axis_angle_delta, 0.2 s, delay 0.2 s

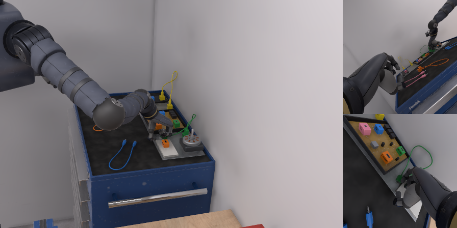R 479 -383 14, -8 -8 -99, 99 -15 -6, 16, tips 17 25 107, 17 69 106, 6 43 75, -10 41 66, -21 39 60. L 367 114 123, 50 -55 -67, -45 50 -74, 8, tips 17 -30 106, 18 -64 108, 6 -43 74, -10 -40 66, -21 -39 60. Base. Camera -523 -1375 841, 65 61 -45, 70 -71 6

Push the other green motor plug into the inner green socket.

right position: -1.6 1.1 -0.9; rotation: -0.15 0.99 -0.04 0.4; gripper: 1.7; thumb: 0.0 0.1 0.0; index: -0.1 0.1 0.3; middle: 0.0 0.0 0.0; ring: 0.0 0.0 0.0; little: 0.0 0.0 0.0
left position: 0.0 0.0 0.0; gripper: 0.9; thumb: 0.0 0.0 0.0; index: 0.0 0.0 0.0; middle: 0.0 0.0 0.0; ring: 0.0 0.0 0.0; little: 0.0 0.0 0.0
base: 0.0 0.0 0.0
